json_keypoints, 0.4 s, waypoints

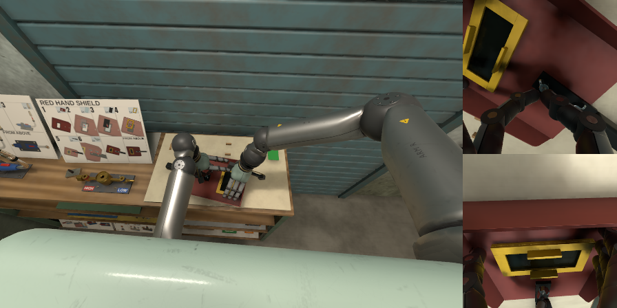R 452 23 34, -1 30 -95, -99 10 4, 126, tips 0 -76 145, 23 74 146, 0 74 147, -23 74 147. L 467 143 60, 6 -18 -98, -29 94 -19, 0, tips 0 10 145, 23 -103 129, 0 -8 147, -23 -103 129. Base. Head 4 57. Camera 122 5 770, 54 4 -84, 8 -100 0
{"right": {"points": [453.3, -13.5, 148.4, 524.7, 15.1, 30.8, 379.5, 30.3, 37.1], "thumb": [0.0, -75.8, 144.7], "index": [23.0, 74.4, 146.2], "middle": [0.0, 74.3, 146.6], "ring": [-23.0, 74.1, 146.9]}, "left": {"points": [460.0, 164.1, 177.7, 464.1, 152.4, 58.0, 470.0, 133.7, 61.7], "thumb": [0.0, 9.6, 145.1], "index": [23.0, -102.7, 129.1], "middle": [0.0, -7.6, 146.9], "ring": [-23.0, -102.6, 129.1]}, "base": [0.0, 0.0, 0.000], "head": [0.076, 1.001]}

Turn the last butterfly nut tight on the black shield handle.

{"right": {"points": [452.1, -14.8, 139.9, 519.4, 14.6, 22.8, 382.7, 28.1, 28.3], "thumb": [0.0, -71.4, 146.4], "index": [23.0, 63.4, 150.1], "middle": [0.0, 74.3, 146.8], "ring": [-23.0, 74.4, 146.8]}, "left": {"points": [459.4, 162.8, 163.8, 464.4, 151.5, 44.1, 471.9, 133.3, 47.7], "thumb": [0.0, -10.7, 135.1], "index": [23.0, -96.0, 134.7], "middle": [0.0, 20.9, 129.9], "ring": [-23.0, -96.6, 134.1]}, "head": [0.073, 1.001]}
